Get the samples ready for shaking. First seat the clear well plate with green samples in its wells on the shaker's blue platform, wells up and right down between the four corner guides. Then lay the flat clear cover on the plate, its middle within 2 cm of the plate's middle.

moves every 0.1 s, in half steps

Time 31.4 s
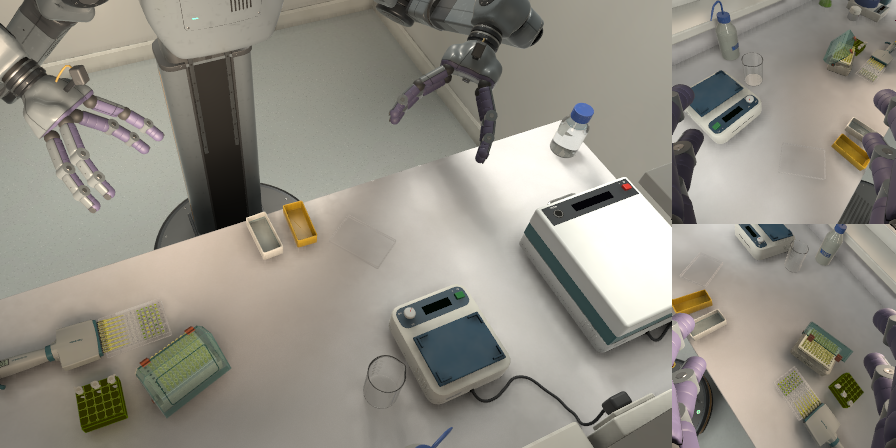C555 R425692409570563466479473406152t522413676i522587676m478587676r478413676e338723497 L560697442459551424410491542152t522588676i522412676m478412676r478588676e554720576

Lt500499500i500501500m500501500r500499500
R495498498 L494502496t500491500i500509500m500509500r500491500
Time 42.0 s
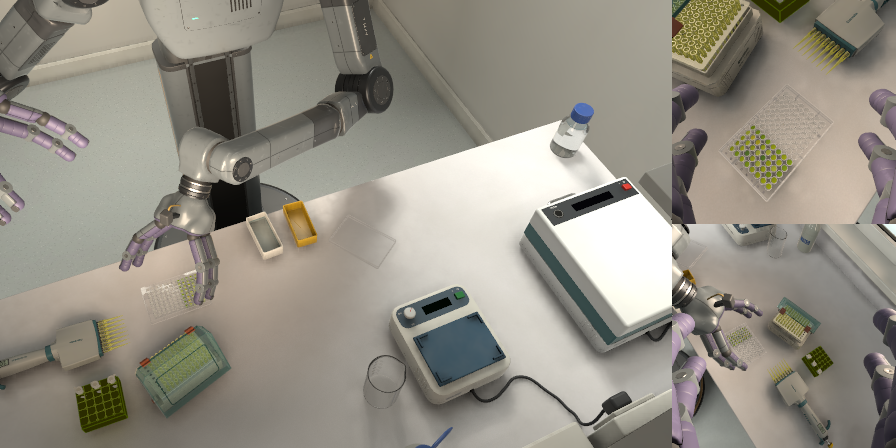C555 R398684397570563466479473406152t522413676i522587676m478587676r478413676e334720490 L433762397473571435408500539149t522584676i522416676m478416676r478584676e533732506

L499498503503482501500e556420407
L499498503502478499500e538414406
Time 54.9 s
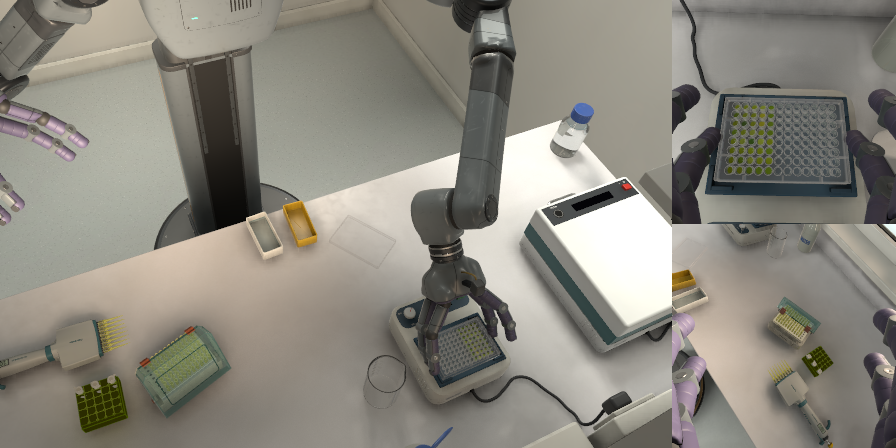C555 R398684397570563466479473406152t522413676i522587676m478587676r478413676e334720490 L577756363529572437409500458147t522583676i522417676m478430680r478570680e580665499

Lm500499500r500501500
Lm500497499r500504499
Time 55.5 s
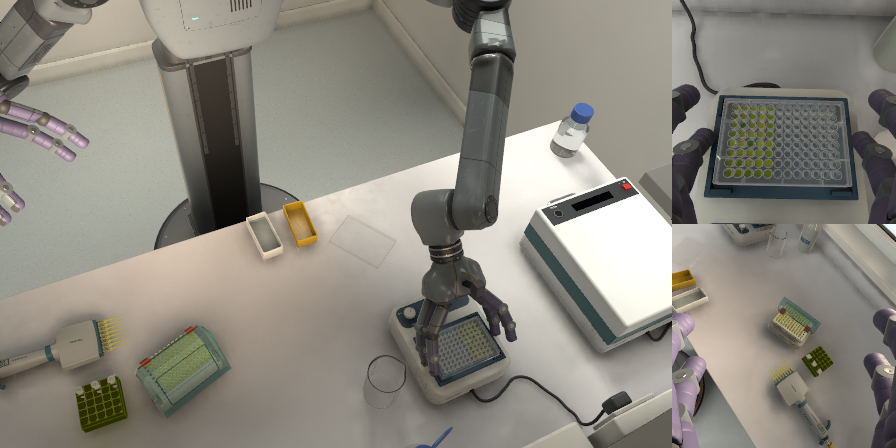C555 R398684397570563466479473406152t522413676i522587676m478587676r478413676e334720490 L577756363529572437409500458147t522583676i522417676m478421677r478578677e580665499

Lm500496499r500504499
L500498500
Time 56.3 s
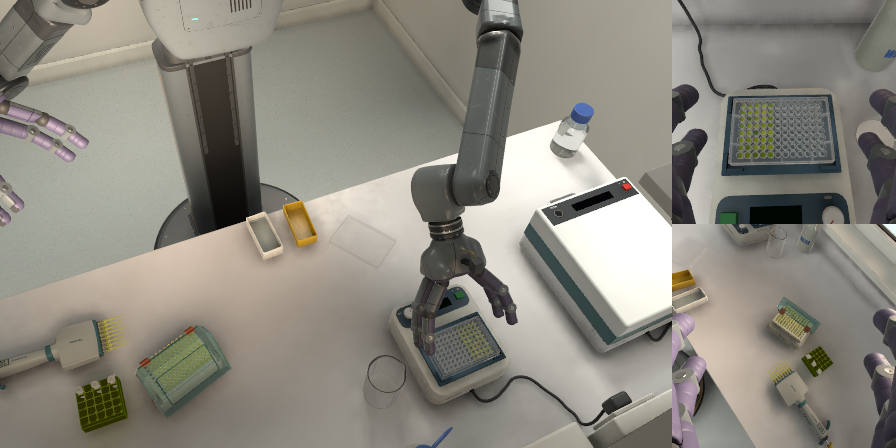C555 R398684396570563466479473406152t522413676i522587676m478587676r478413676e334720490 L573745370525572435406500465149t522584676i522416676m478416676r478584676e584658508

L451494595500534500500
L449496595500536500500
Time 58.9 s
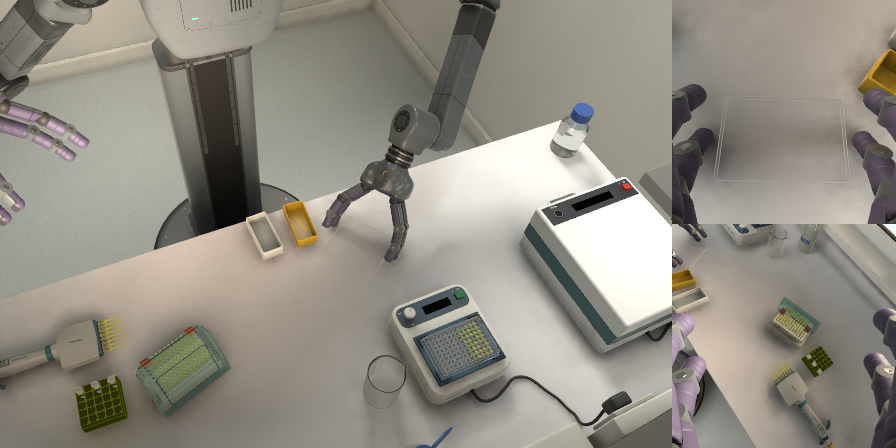C555 R398684397570563466479473406152t522413676i522587676m478587676r478413676e334720490 L531773434464572441415500552138t522579677i522422677m478422678r478578678e589667554

Li500493498m500493498
Lt500501498i500496497m500495497r500505497
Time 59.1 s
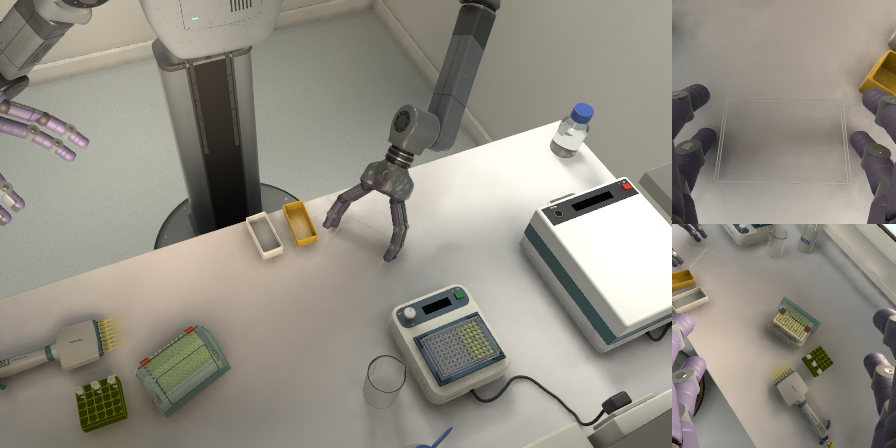C555 R398684397570563466479473406152t522413676i522587676m478587676r478413676e334720490 L531773433464572441415500552139t522580677i522422677m478422677r478578678e589667554

Lt500489499i500508499m500508498r500493498
L501500502t500486499i500511499m500510499r500490499
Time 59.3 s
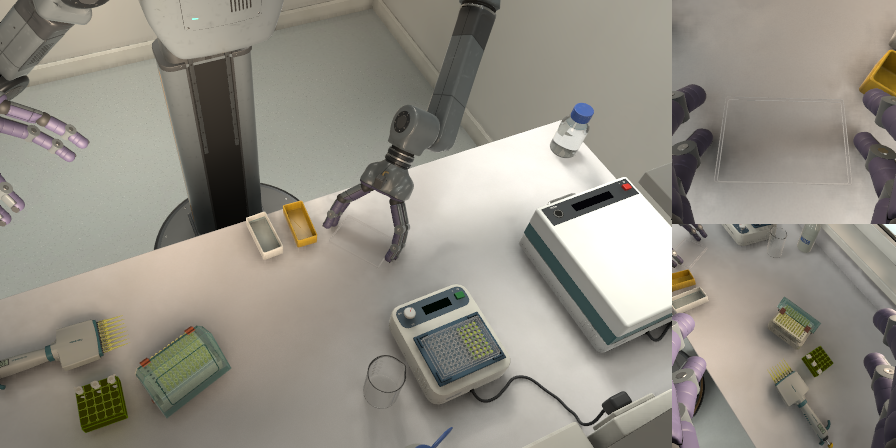C555 R398684397570563466479473406152t522413676i522587676m478587676r478413676e334720490 L531773433464572441415500552132t522575676i522425676m478424676r478577676e589667554

Lt500489500i500511500m500511500r500489500
Lt500494500i500512500m500501500r500499500
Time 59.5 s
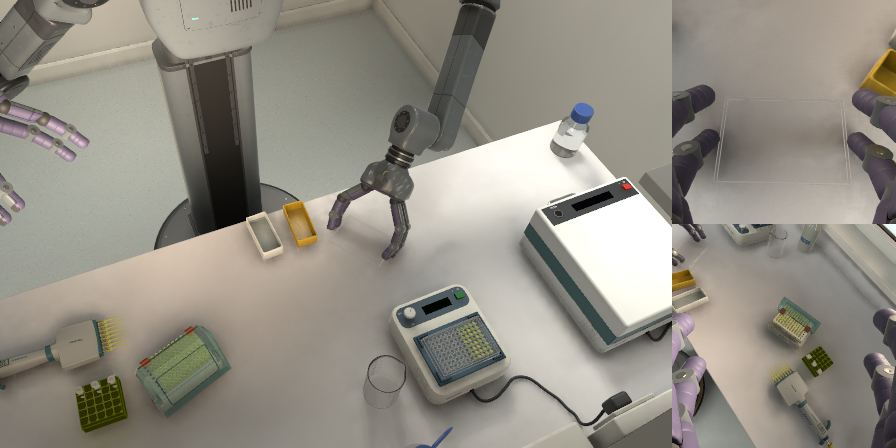C555 R398684397570563466479473406152t522413676i522587676m478587676r478413676e334720490 L532773433464572441415500552116t522567676i522432676m478428676r478572676e589667554

Lt500497500i500505500m500499500r500501500
Lt500496500i500505500
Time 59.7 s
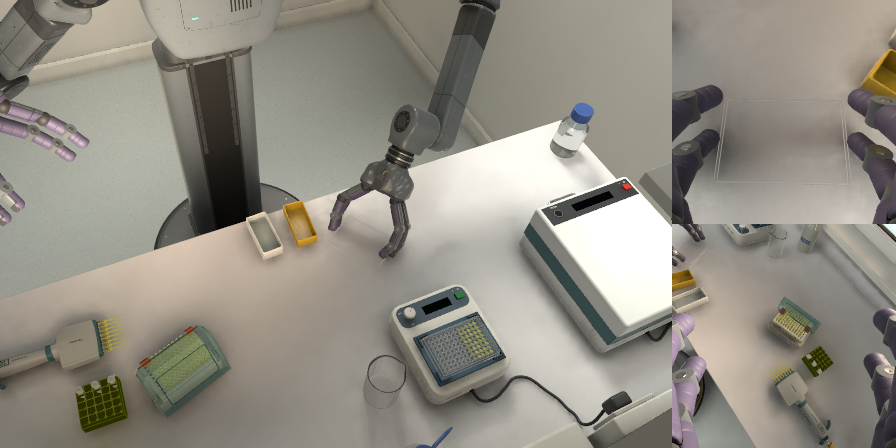C555 R398684397570563466479473406152t522413676i522587676m478587676r478413676e334720490 L531773433464572441415500552107t522564676i522438676m478428676r478573676e589667554

Lt500495500i500504500
Lt500504500m500505501r500495501
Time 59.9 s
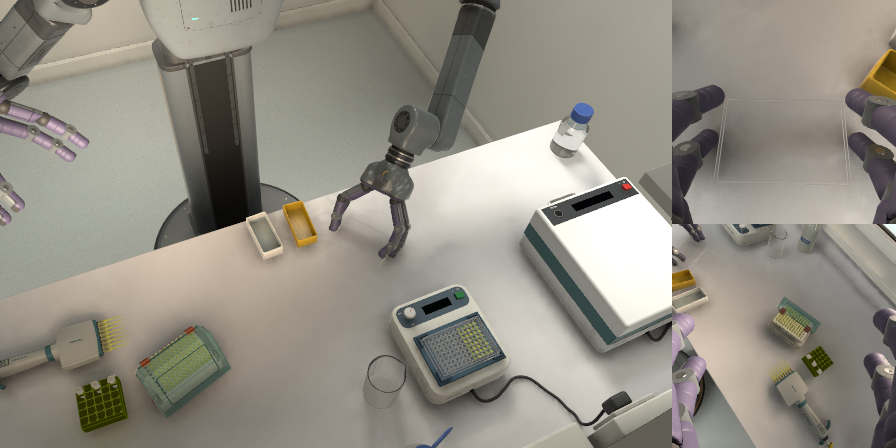C555 R398684397570563466479473406152t522413676i522587676m478587676r478413676e334720490 L532773433464572441415500552103t522561676i522440676m478427676r478573676e589667554

Lt500500501i500510501m500513502r500487502
Lt500494501i500517500m500522502r500478502
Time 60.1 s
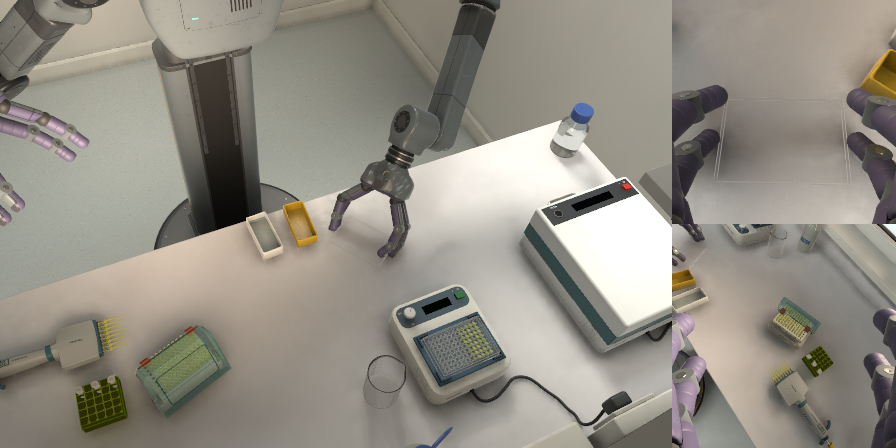C555 R398684397570563466479473406152t522413676i522587676m478587676r478413676e334720490 L532773433464572441415500552103t522564676i522441676m478428676r478572676e589667554

Lt500488501i500521499m500526502r500474502
Lm500525501r500475501
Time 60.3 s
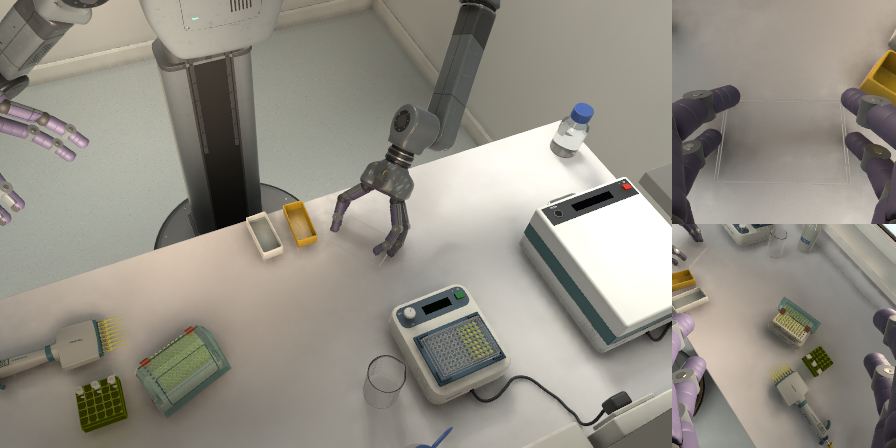C555 R398684397570563466479473406152t522413676i522587676m478587676r478413676e334720490 L532773433464572441415500552082t522557677i522456676m478431676r478570676e589667554

Li500507499
Lt500502500i500497500m500518501r500482501
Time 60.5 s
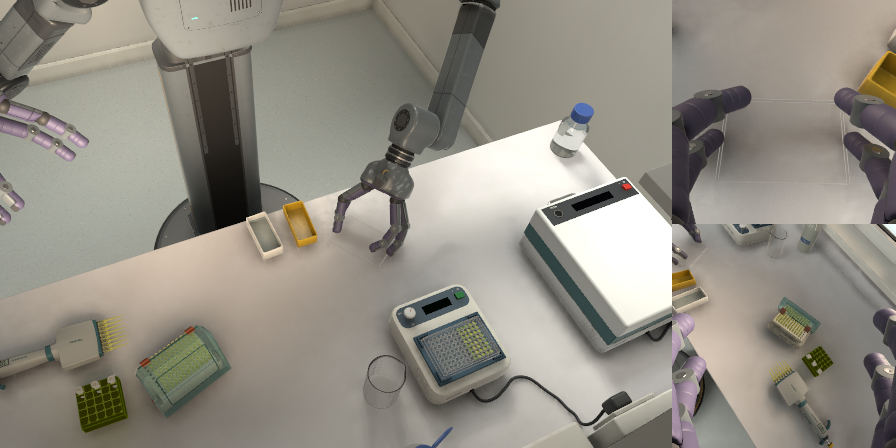C555 R398684397570563466479473406152t522413676i522587676m478587676r478413676e334720490 L531772433464572440415501552071t522553677i522463675m478433676r478568676e589666554

Lt500508499i500488501m500510501r500490501
L500508500i500489501m500509501r500489501
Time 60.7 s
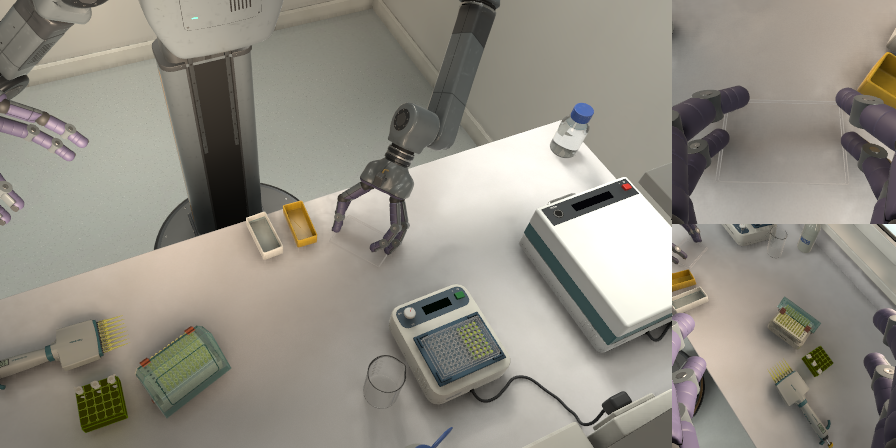C555 R397684397570563466479473406152t522413676i522587676m478587676r478413676e334720490 L531772433464572440415501552079t522556677i522458676m478438677r478566676e589666555

L500500500t500502499i500484500m500505499r500490499
L500490500m500506499r500489499
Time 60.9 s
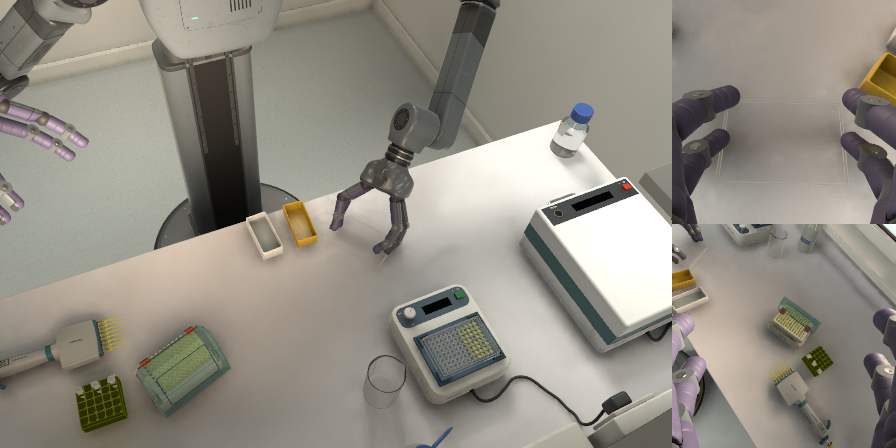C555 R398684397570563466479473406152t522413676i522587676m478587676r478413676e334720490 L531771433465572440414501552090t522560676i522450676m478439677r478563676e589666555

L500470500r500490500
L498454501m500506500r500491500
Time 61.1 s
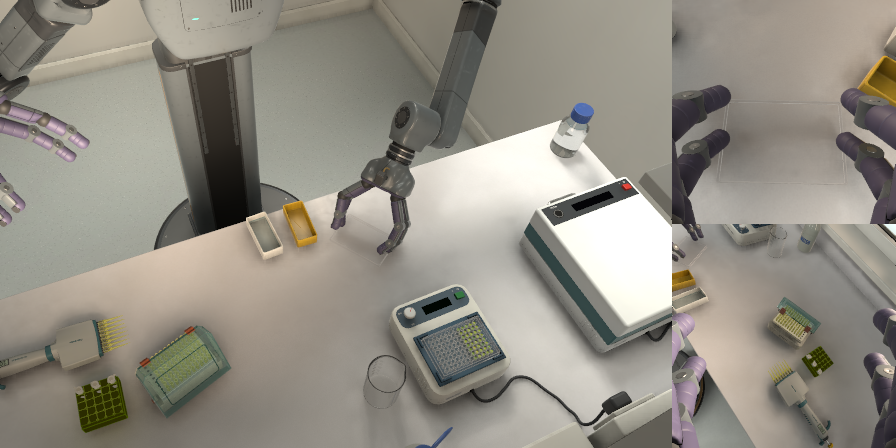C555 R398685396570563466479473406152t522413676i522587676m478587676r478413676e334720490 L532769433464572441415500552096t522558676i522443676m478438676r478561675e589665556

L498456501m500507500
L498468501m500509500r500491500
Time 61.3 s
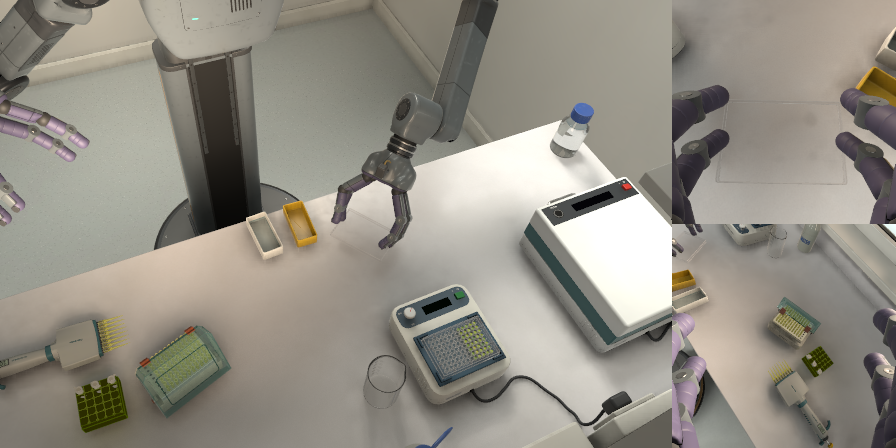C555 R398684397570563466479473406152t522413676i522587676m478587676r478413676e334720490 L531764434464572441414500552096t522558676i522443676m478438676r478561676e589664559

hold
L502496499m500510500r500490500
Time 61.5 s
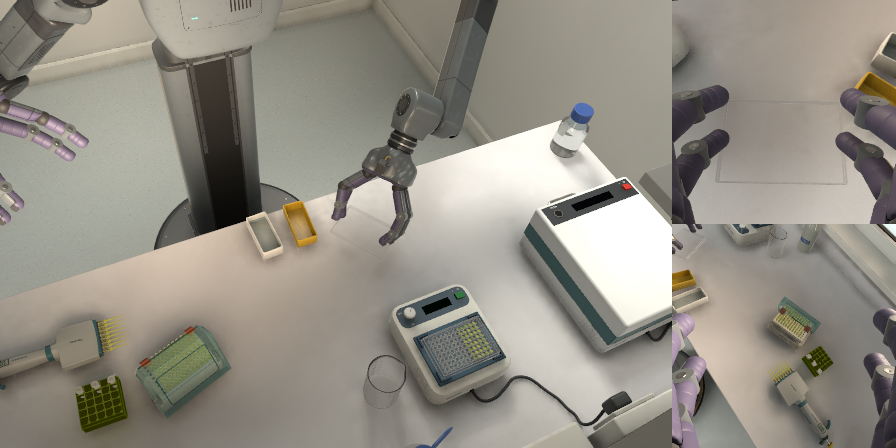C555 R398684397570563466479473406152t522413676i522587676m478587676r478413676e334720490 L531762434464572441414500552096t522558676i522443676m478438676r478561676e588664560

Lm500511500
Lm500512500r500489500
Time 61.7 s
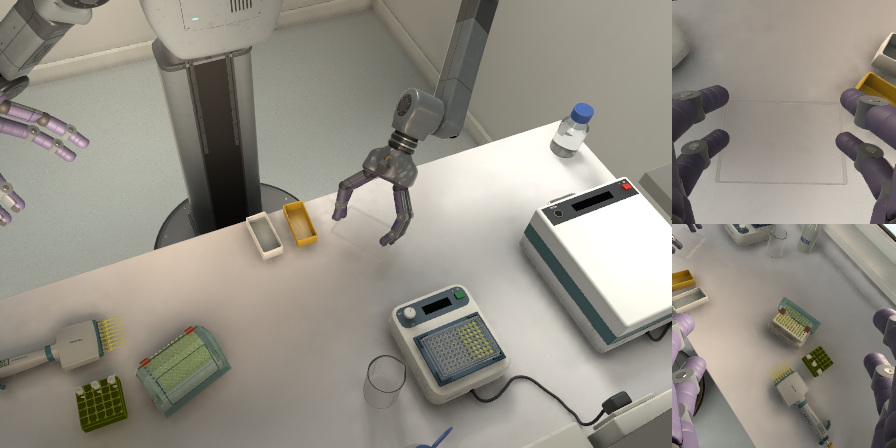C555 R398684397570563466479473406152t522413676i522587676m478587676r478413676e334720490 L532762433464572441415500552096t522558676i522443676m478438676r478561676e588664560

L498500501r500488500
Lm500513500
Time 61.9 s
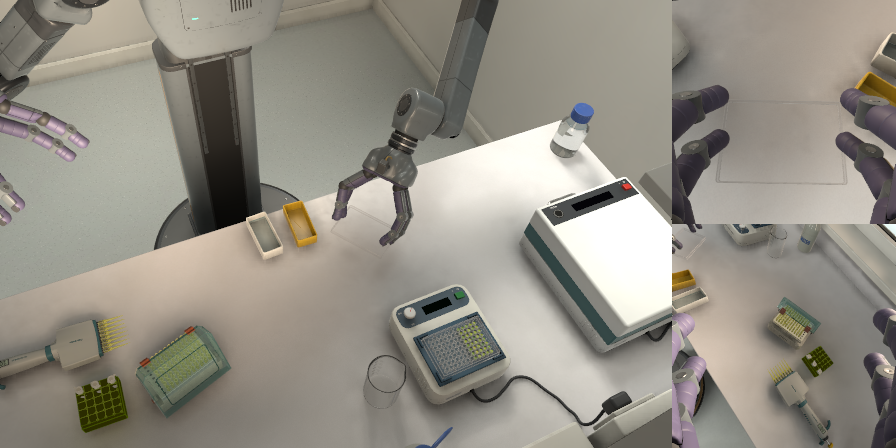C555 R398684397570563466479473406152t522413676i522587676m478587676r478413676e334720490 L531762433464572441415500552096t522558676i522443676m478438676r478561676e588664560

Lm500514500r500487500
Lm500515500
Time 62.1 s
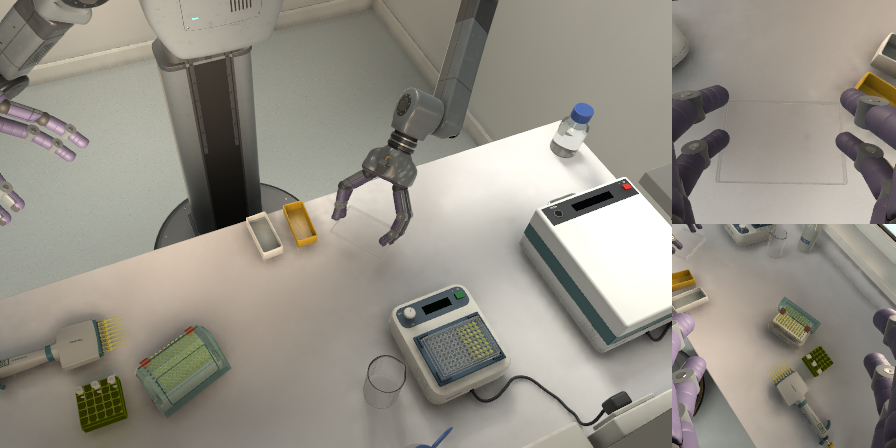C555 R398684397570563466479473406152t522413676i522587676m478587676r478413676e334720490 L531762433464572441415500552096t522558676i522443676m478438676r478561676e588664560

L501496497500498500500m500516500r500486500
L506490493500496500500
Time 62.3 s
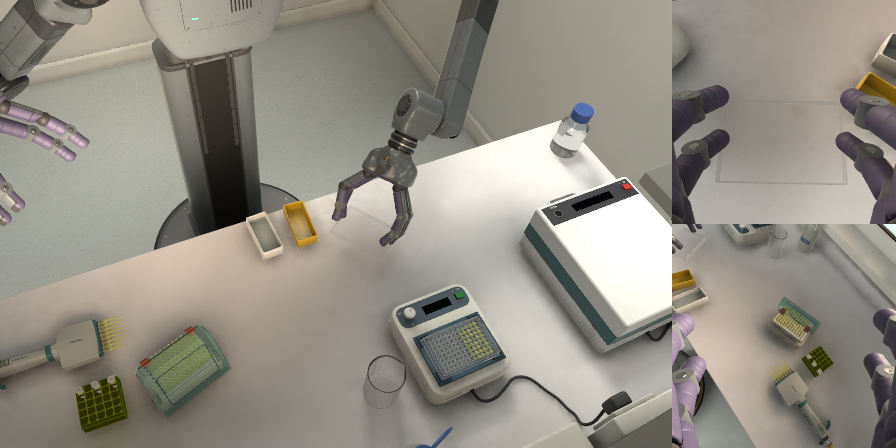C555 R398684397570563466479473406152t522413676i522587676m478587676r478413676e334720490 L532762433464572440414500551096t522558676i522443676m478438676r478561676e588663560

L513478484500492500500m500517500r500485500
L521464474500484500500m500518500
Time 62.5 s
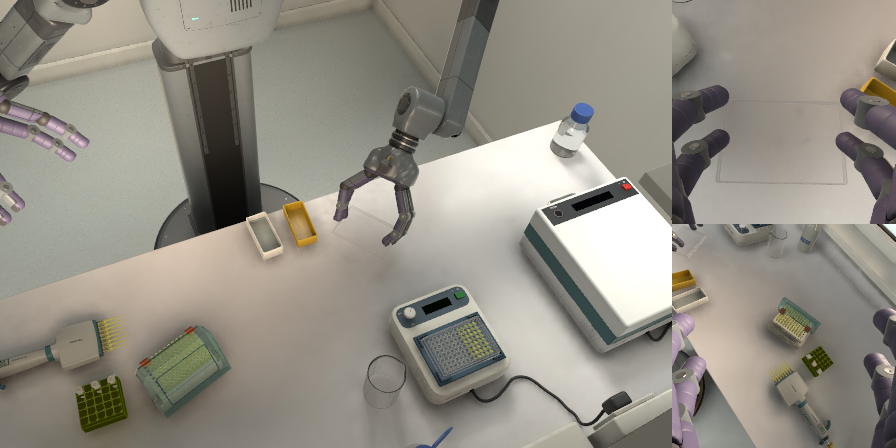C555 R398684397570563466479473406152t522413676i522587676m478587676r478413676e334720490 L533759432466572439413500549096t522558676i522443676m478438676r478561676e588663560

L529452460502476499500m500519500r500484500
L538446445502472499500
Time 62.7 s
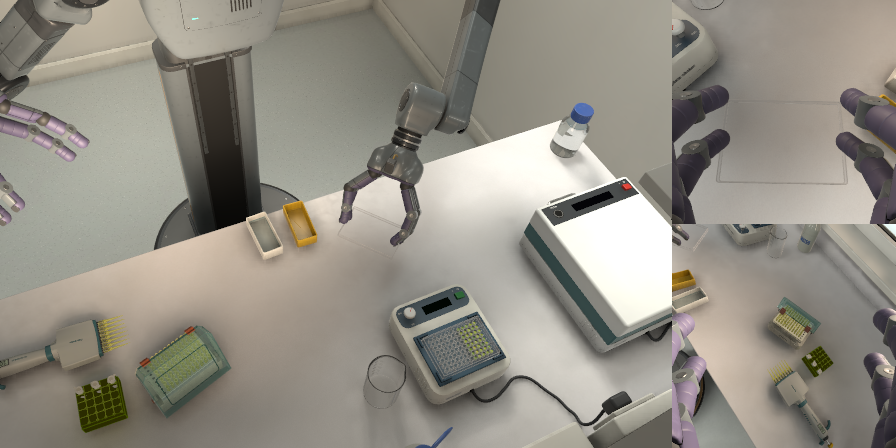C555 R398684397570563466479473406152t522413676i522587676m478587676r478413676e334720490 L535756429470572438410500543096t522558676i522443676m478438676r478561676e589662559

L545448431502468499500m500520499r500483500
L549456425502466499500r500482500e511480448
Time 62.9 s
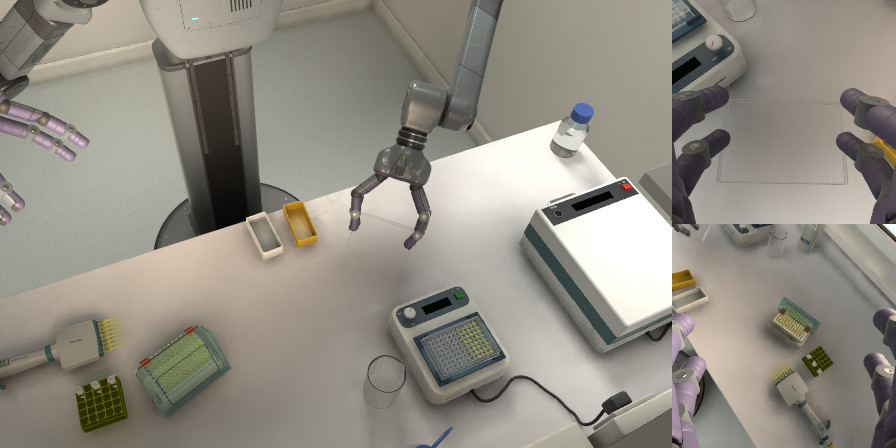C555 R398684397570563466479473406152t522413676i522587676m478587676r478413676e334720490 L541749420479573434405500530096t522558676i522443676m478439676r478561676e589660555

L550464423502466499500m500521499r500481500e508478436
L551474420502466499500m500521499r500480500e506482428
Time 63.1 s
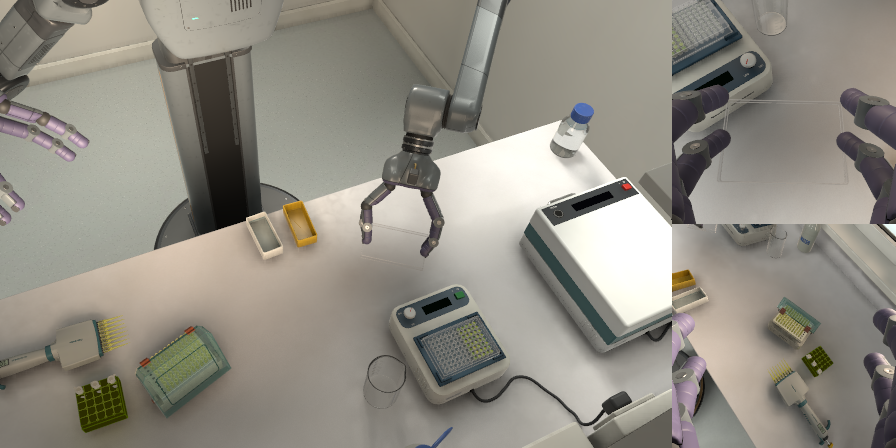C555 R398684397570563466479473406152t522413676i522587676m478587676r478413676e334720490 L547745411488573433402500518096t522558676i522443676m478439676r478562676e590658548

L552482417502466499500m500522499e503486425
L551490415502466499500r500479500e499492420
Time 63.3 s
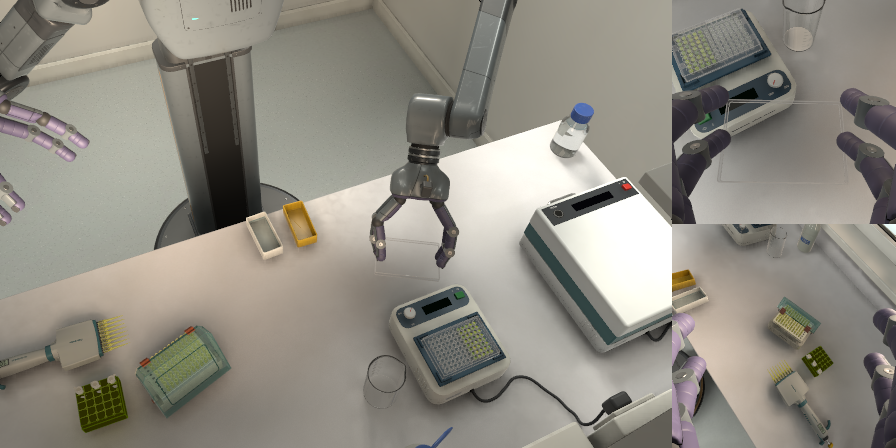C555 R398684397570563466479473406152t522413676i522587676m478587676r478413676e334720490 L553743402496573432400500505096t522558676i522443676m478439676r478562676e591656540

L551496415500466500500m500523499r500478499e495496415
L551502415500466500500r500477499e489498413
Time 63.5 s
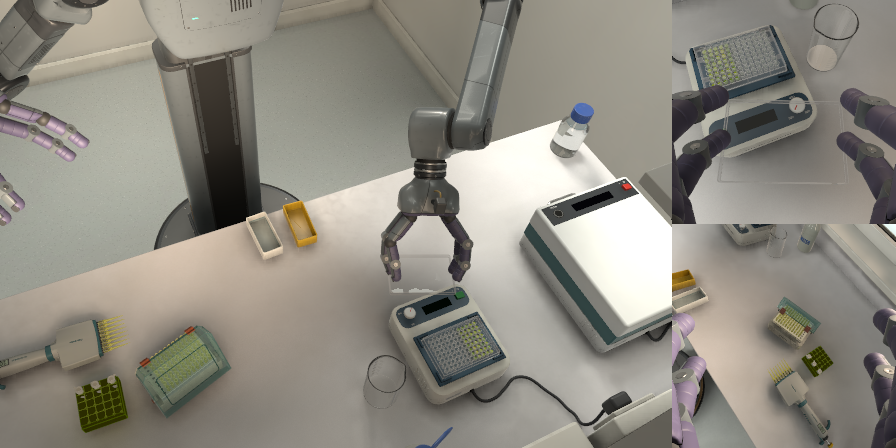C555 R398684397570563466479473406152t522413676i522587676m478587676r478413676e334720490 L558742395503574432400500496096t522558676i522443676m478439676r478562676e590656530

L551506415501468497500e484500411
L551510415501468497500m500524499r500476499e478502407
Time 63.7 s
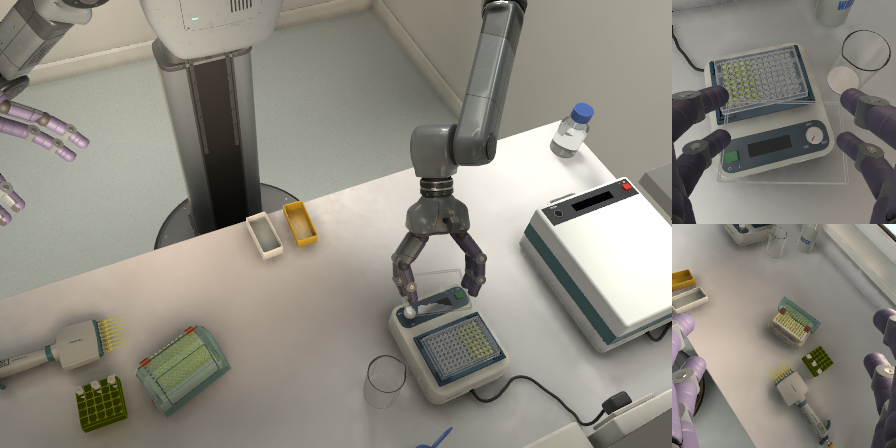C555 R398684397570563466479473406152t522413676i522587676m478587676r478413676e334720490 L565742383513574434402500480096t522558676i522443676m478439676r478562676e588656521

L547514421500470500500m500525499r500475499
L539516434500474500500
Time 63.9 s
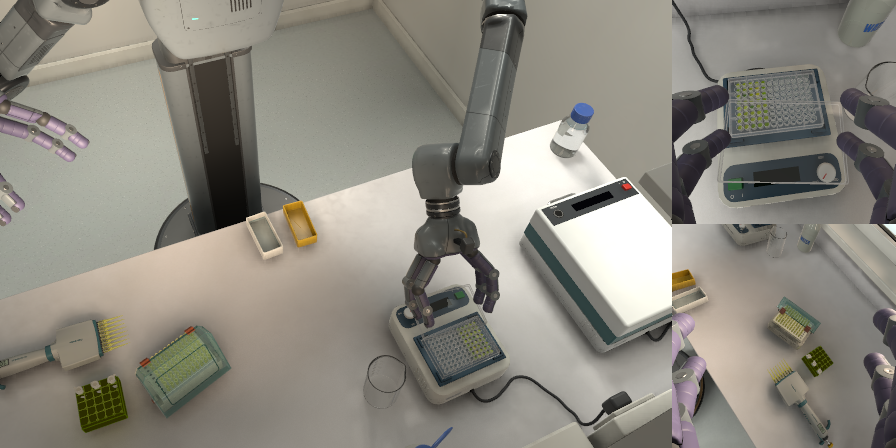C555 R398685397570563466479473406152t522413676i522587676m478587676r478413676e334720490 L571744374521574436405500469096t522558676i522443676m478439676r478562676e586656511

L529512451500480500500m500526499r500474499
L519508468500486500500r500473499
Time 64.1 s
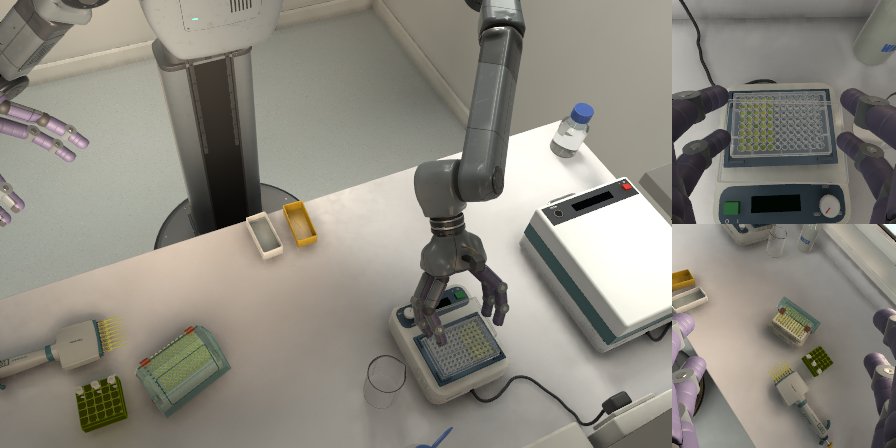C555 R398685396570563466479473406152t522413676i522587676m478587676r478413676e334720490 L574745368526574438408500462096t522558676i522443676m478439676r478562676e583658505

L511506485500492500500m500527498r500472498
L504502494
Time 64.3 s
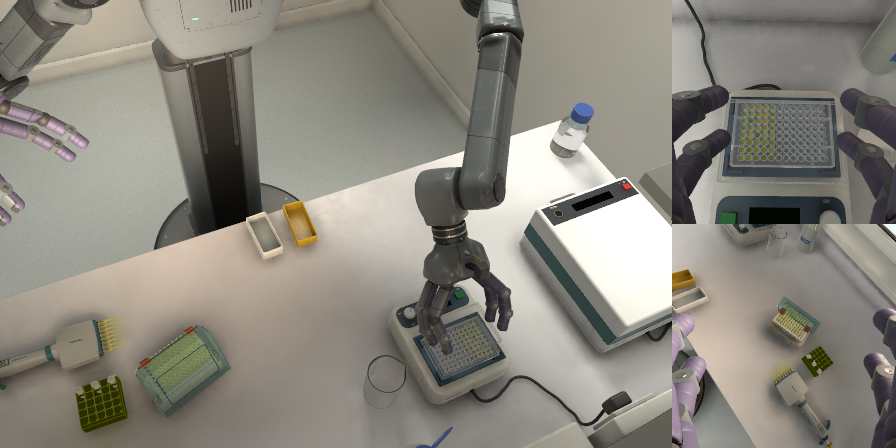C555 R398684397570563466479473406152t522413676i522587676m478587676r478413676e334720490 L576746366528574439409500459096t522558676i522443676m478439676r478562676e582658502

Lm500528498r500471498
hold
Lm500529498r500470497
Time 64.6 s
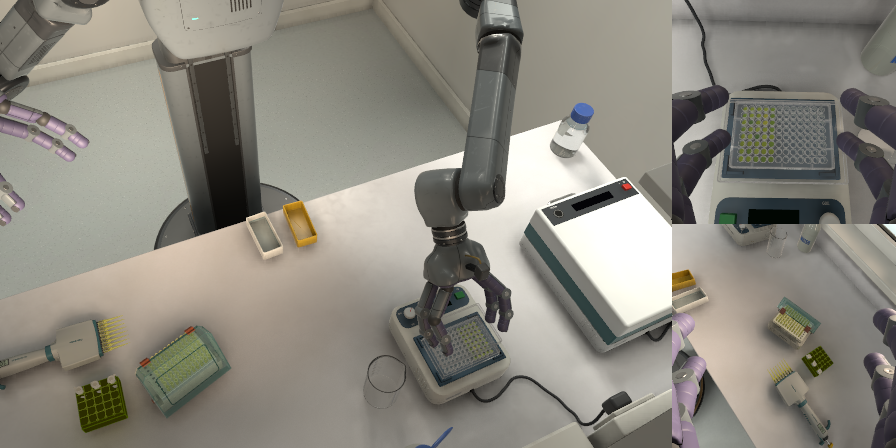C555 R398684397570563466479473406152t522413676i522587676m478587676r478413676e334720490 L576746366528574439409500458096t522558676i522443676m478439676r478562676e582658502

L503502501499500498500r500469497
L502502499495500498500m500530498
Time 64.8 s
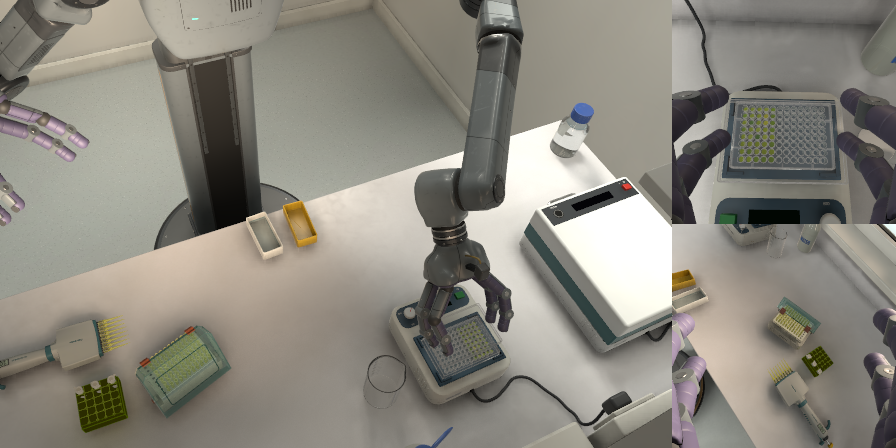C555 R398684397570563466479473406152t522413676i522587676m478587676r478413676e334720490 L576746366528574439409500458096t522558676i522443676m478439676r478562676e582658502

L503506497492500497500r500468497
L505510496490500498500m500531498r500467497
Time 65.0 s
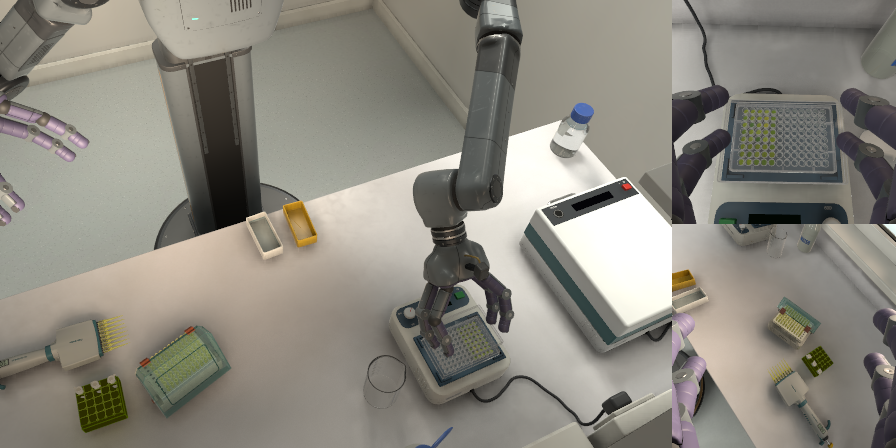C555 R398684397570563466479473406152t522413676i522587676m478587676r478413676e334720490 L577746365529572437409500458096t522558676i522443676m478439676r478562676e582659502

L503514497492500497500m500532497r500467496
L501516497r500466496
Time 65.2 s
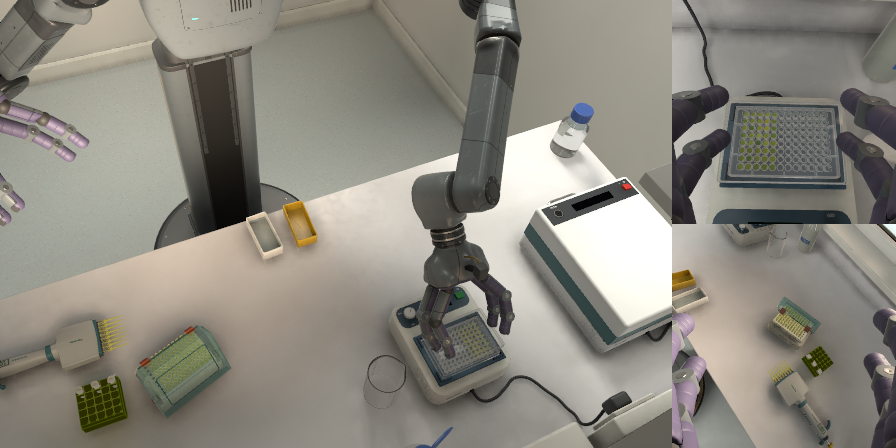C555 R398684397570563466479473406152t522413676i522587676m478587676r478413676e334720490 L577748365530569434409500458096t522558676i522443676m478439676r478561676e582660503

L499516498m500533497
L500514500r500465496
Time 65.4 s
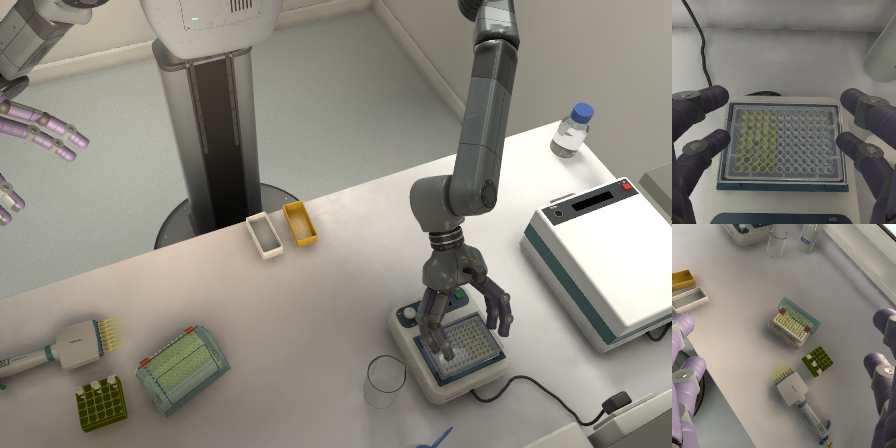C555 R398684397570563466479473406152t522413676i522587676m478587676r478413676e334720490 L577750364530569434409500458096t522558676i522443676m478439676r478561676e582661502

L500510500m500534497
L501506497m500535496r500464495
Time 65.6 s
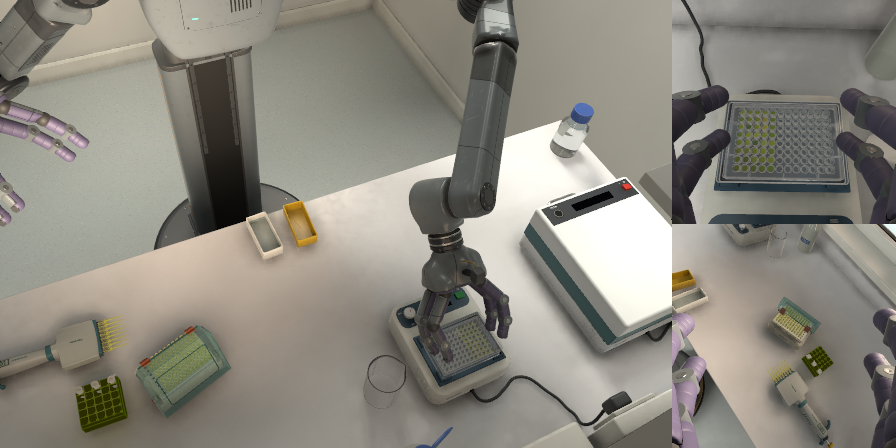C555 R398684397570563466479473406152t522413676i522587676m478587676r478413676e334720490 L577751364530569434409500458096t522558676i522443676m478439676r478561676e581661502

L503502497t500509500i500490501m500526500r500472499
Lt500517500i500482500m500516503r500482502
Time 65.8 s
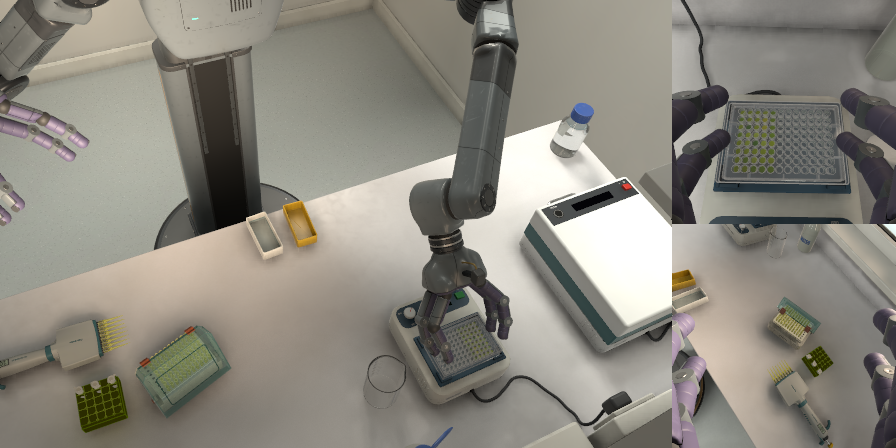C555 R398684397570563466479473406152t522413676i522587676m478587676r478413676e334720490 L577751364530569434409500458101t522560676i522440676m478439676r478561676e581661501

Lt500519500i500478500m500507505r500491505
Lt500513500m500504505r500496505
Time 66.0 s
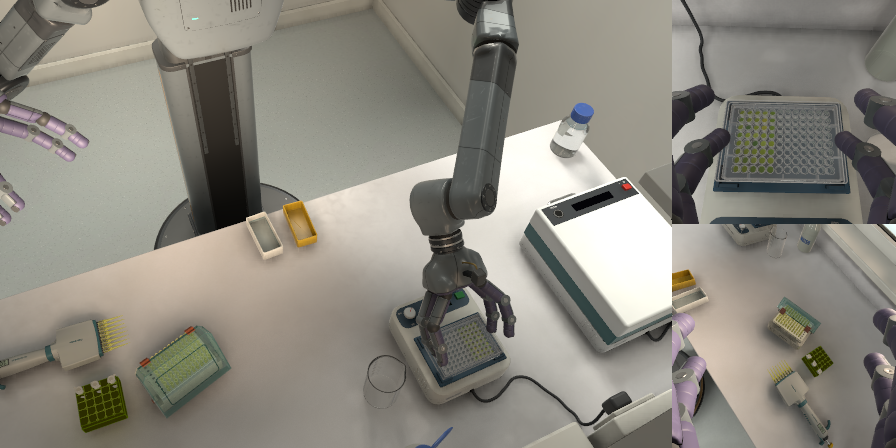C555 R398684397570563466479473406152t522413676i522587676m478587676r478413676e334720490 L577751364530569434409500458129t522574676i522426676m478438678r478560678e581661501

Lt500510499m500499503r500501503
L500504500500500500500m500495501r500506502
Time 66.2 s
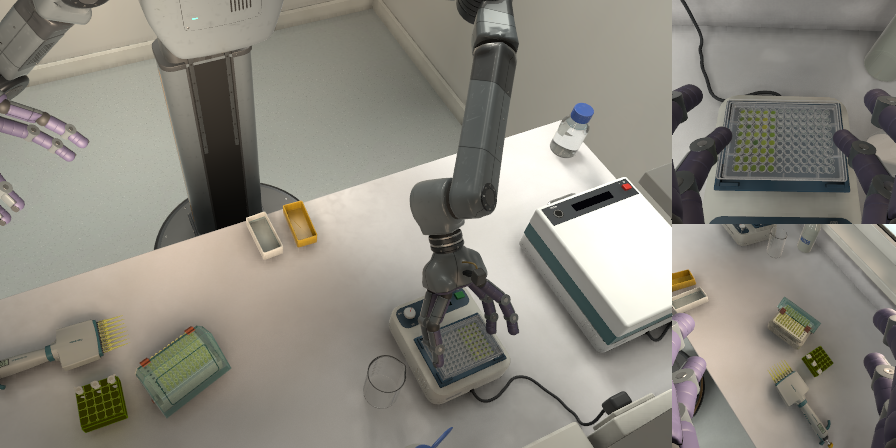C555 R398684397570563466479473406152t522413676i522587676m478587676r478413676e334720490 L577751364530569434409500458141t522579676i522420676m478439681r478560680e581661501

Lt500503500m500488498r500510500
L502504499m500483495r500513498
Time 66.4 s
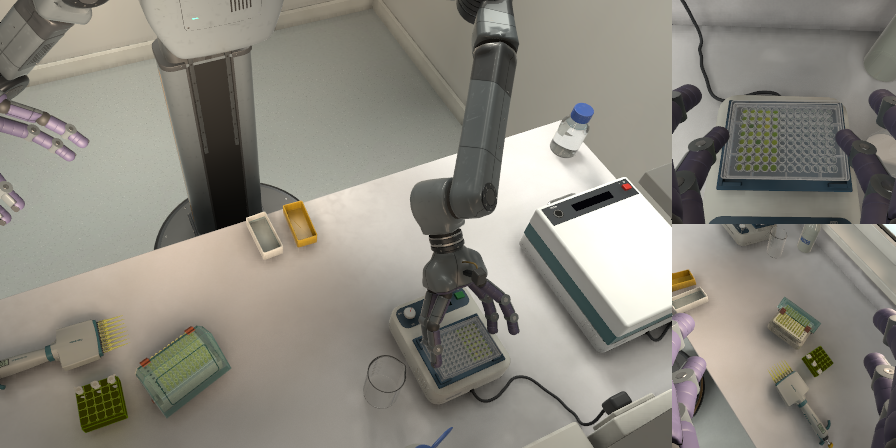C555 R398684397570563466479473406152t522413676i522587676m478587676r478413676e334720490 L577751364530569434409499458146t522583676i522419676m478434681r478563681e581661502

Lt500498500m500485495r500515497
Lt500498500r500513496
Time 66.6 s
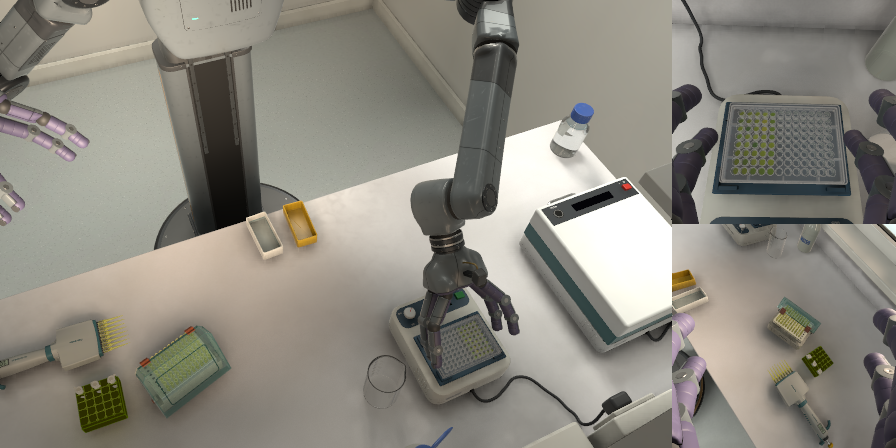C555 R398684397570563466479473406152t522413676i522587676m478587676r478413676e334720490 L577751364530569434409499458145t522583676i522419676m478423678r478572680e581662501

Lr500509497
Lm500498499r500505497
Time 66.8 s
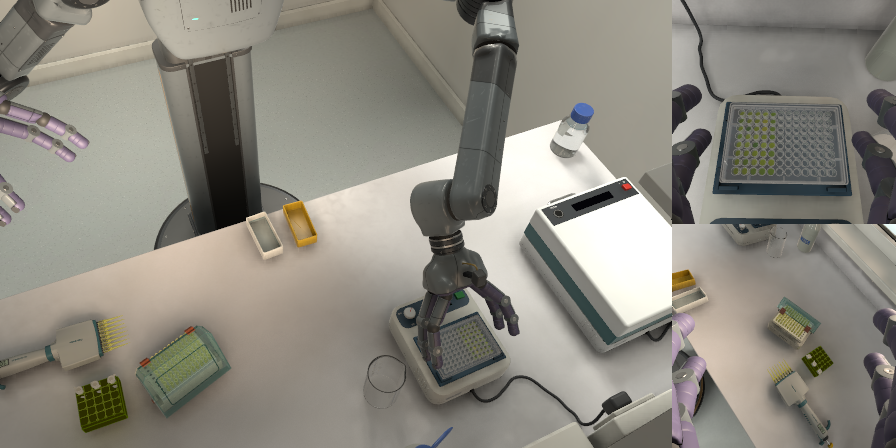C555 R398685397570563466479473406152t522413676i522587676m478587676r478413676e334720490 L577751364530569434409500458144t522582676i522419676m478420676r478579678e581662501

hold
Lm500499500
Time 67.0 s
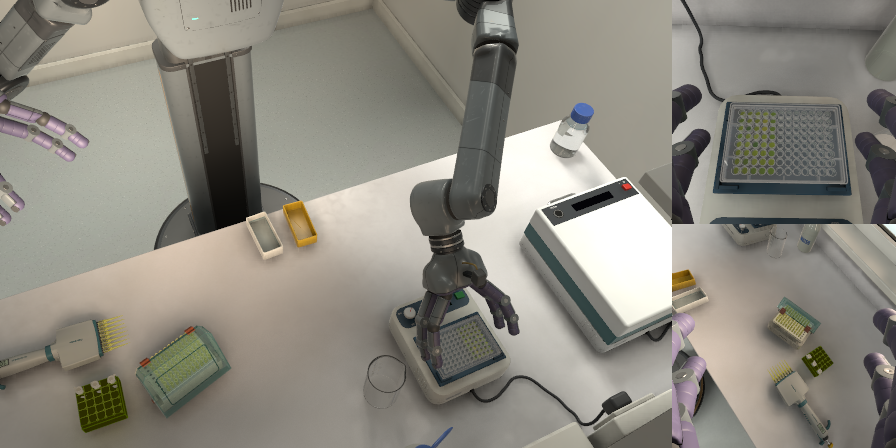C555 R398684397570563466479473406152t522413676i522587676m478587676r478413676e334720490 L577751364530569434409500458144t522582676i522419676m478419676r478581676e581662501

hold
hold
hold
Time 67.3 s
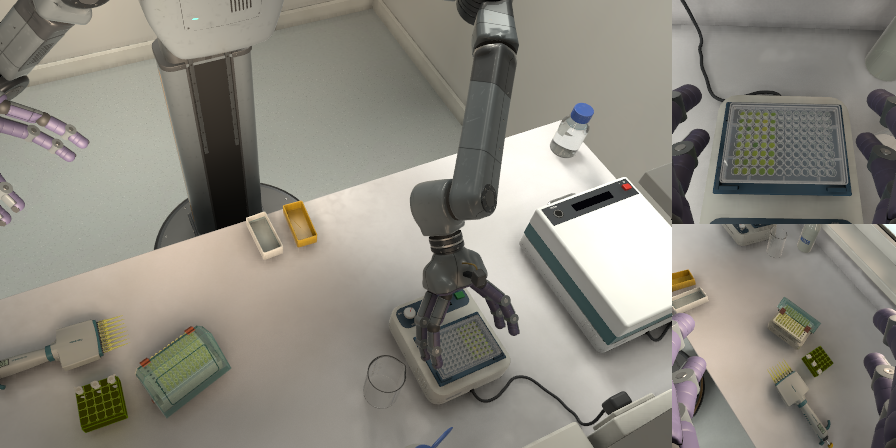C555 R398684397570563466479473406152t522413676i522587676m478587676r478413676e334720490 L577751364530569434409500458144t522582676i522419676m478418676r478581676e581662501

L497490503
L497478508
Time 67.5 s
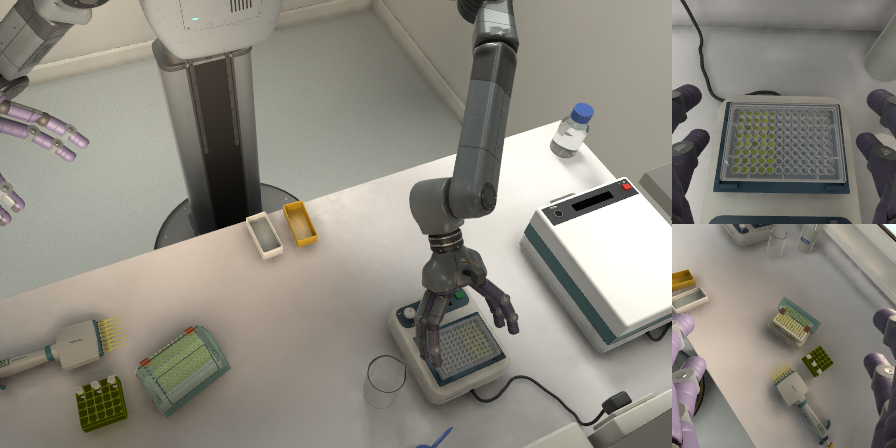C555 R398684397570563466479473406152t522413676i522587676m478587676r478413676e334720490 L577750364530569434409500458144t522582676i522419676m478418676r478581676e581661502

L495456515
L489440526e514468529
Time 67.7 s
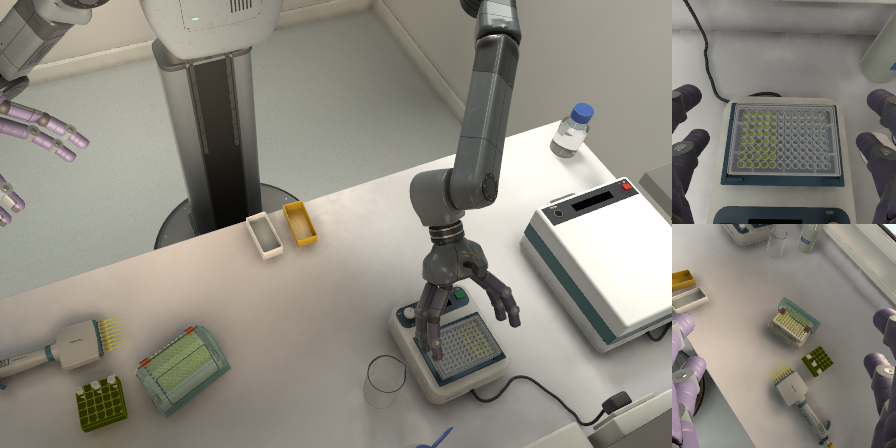C555 R398685396570563466479473406152t522413676i522587676m478587676r478413676e334720490 L576744366530569434409500458144t522582676i522419676m478418676r478581676e583660504

L480432545
L471436564
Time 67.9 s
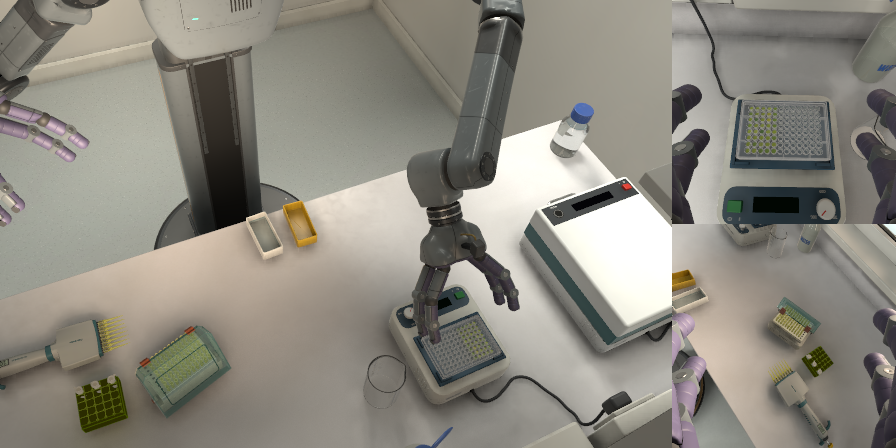C555 R398685396570563466479473406152t522413676i522587676m478587676r478413676e334720490 L574739370530569434409500458144t522582676i522419676m478418676r478581676e585656509

L466440575
L465444578
